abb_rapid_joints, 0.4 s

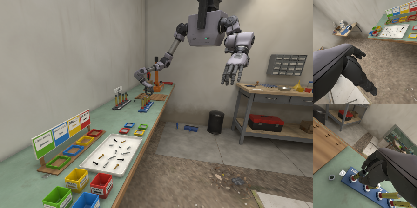R joints 10 23 68 51 -104 -130, 334 -385 93, -1 0 -100, -54 84 0, 23, tips 15 28 125, 22 66 125, 5 66 125, -11 40 66, -27 37 59. L joints 25 25 91 25 -79 1, 592 425 353, 0 0 -100, -100 0 0, 96, tips 15 12 123, 26 -105 124, 5 -106 125, -16 -106 122, -40 -102 103. Torso joints 717. Base. Camera 1387 642 464, -72 -63 -31, -66 75 2
T_ROB_R: MoveAbsJ [9.9,22.6,67.6,50.6,-104.0,-130.1], vmax, fine, tool0;
T_ROB_R: g_MoveTo 23.3;
T_ROB_R: Set_thumb [14.9,27.9,124.6];
T_ROB_R: Set_index [22.2,66.4,125.1];
T_ROB_R: Set_middle [5.0,66.0,124.9];
T_ROB_R: Set_ring [-11.3,40.4,65.6];
T_ROB_R: Set_little [-27.0,37.5,59.3];
T_ROB_L: MoveAbsJ [24.5,24.8,91.4,24.7,-78.8,0.6], vmax, fine, tool0;
T_ROB_L: g_MoveTo 96.0;
T_ROB_L: Set_thumb [15.0,12.0,123.1];
T_ROB_L: Set_index [25.9,-105.4,124.4];
T_ROB_L: Set_middle [5.0,-106.2,125.3];
T_ROB_L: Set_ring [-16.1,-106.3,121.7];
T_ROB_L: Set_little [-39.7,-102.0,103.2];
Set_torso [717.3];
Set_base [0.0,0.0,0.0];

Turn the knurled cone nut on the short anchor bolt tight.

T_ROB_R: MoveAbsJ [10.0,22.6,67.5,50.7,-104.1,-130.0], vmax, fine, tool0;
T_ROB_R: g_MoveTo 11.5;
T_ROB_R: Set_thumb [14.9,33.9,124.6];
T_ROB_R: Set_index [22.0,60.1,125.1];
T_ROB_R: Set_middle [5.0,59.6,125.0];
T_ROB_R: Set_ring [-11.6,40.9,65.3];
T_ROB_R: Set_little [-27.5,38.0,58.5];
T_ROB_L: Set_thumb [15.0,11.9,123.1];
Set_base [-0.1,-0.1,0.0];
